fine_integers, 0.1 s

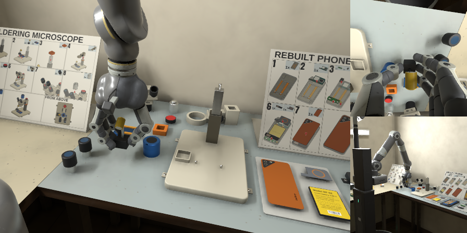R 508 -33 72, 6 7 -100, -2 100 7, 27, tips 0 -24 175, 30 19 176, 0 27 178, -30 19 176. Base. Camera 33 -235 407, 87 13 -47, 18 -98 5
50792,-3297,7164,-252,30762,1023,2740,0,-2402,17485,3034,1929,17624,0,2668,17849,-3034,1931,17624,0,0,0

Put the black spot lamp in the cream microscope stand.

50872,-4416,8099,5144,30559,1204,1295,0,-1862,17287,3034,1916,17629,0,1669,17550,-3034,1918,17629,-14,0,-1
